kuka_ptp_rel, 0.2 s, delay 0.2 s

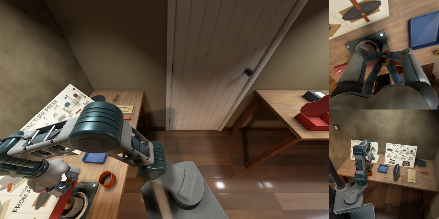R joints -40 -33 14 101 -1 65 162, 295 467 147, -1 0 -100, 3 -100 0, 22, tips 0 -20 157, 20 0 157, 0 21 158, -21 0 158. Torso joints 542. Base. Camera 13 130 715, 63 -30 -72, -42 -91 0

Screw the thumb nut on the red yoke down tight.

PTP_REL {A1 2.20, A2 -2.87, A3 0.84, A4 -1.18, A5 -0.22, A6 0.42, A7 -21.87}
GRIP(34.0)
SET_thumb({thumb_x 0.0, thumb_y -4.8, thumb_z -0.6})
SET_index({index_x 5.1, index_y 0.0, index_z -0.5})
SET_middle({middle_x 0.0, middle_y 4.8, middle_z -0.6})
SET_ring({ring_x -5.0, ring_y 0.0, ring_z -0.6})
